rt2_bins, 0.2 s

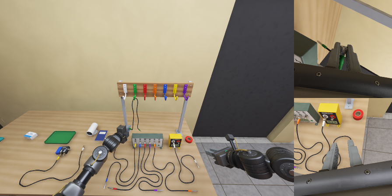R 491 -346 229, 67 23 -71, 33 -94 0, 22. L 722 135 168, 88 -36 -31, 34 4 94, 14. Base. Head 0 31. Camera 140 0 788, 85 0 -52, 0 -100 0

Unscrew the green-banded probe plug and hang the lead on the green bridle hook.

0 128 128 128 128 128 128 205 128 128 128 128 128 128 255 128 128 128 128 128
